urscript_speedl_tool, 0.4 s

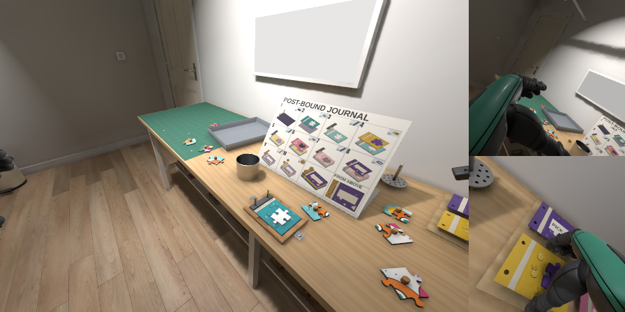R 601 422 300, -1 100 0, 81 1 58, 96, tips 15 -9 124, 22 102 125, 4 103 125, -12 103 122, -28 101 104. L -357 166 206, 79 14 60, 50 41 -76, 96, tips 15 12 123, 21 -106 124, 4 -106 125, -13 -107 122, -28 -104 102. Base. Head 8 17. Camera 452, -2 52 86, 100 3 0

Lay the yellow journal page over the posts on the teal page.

speedl(in_tool([0.000, 0.001, 0.015, -0.01, 0.00, 0.00]), a=5) # right
rq_move(0) # right
set_thumb([0.000, 0.000, 0.000]) # right
set_index([0.000, 0.000, 0.000]) # right
set_middle([0.000, 0.000, 0.000]) # right
set_ring([0.000, 0.000, 0.000]) # right
set_little([0.000, 0.000, 0.000]) # right
speedl(in_tool([0.000, 0.000, 0.000, 0.00, 0.00, 0.00]), a=5) # left
rq_move(0) # left
set_thumb([0.000, 0.000, 0.000]) # left
set_index([0.000, 0.000, 0.000]) # left
set_middle([0.000, 0.000, 0.000]) # left
set_ring([0.000, 0.000, 0.000]) # left
set_little([0.000, 0.000, 0.000]) # left
set_base([0.000, 0.000, 0.000])
set_head([0.00, 0.00])
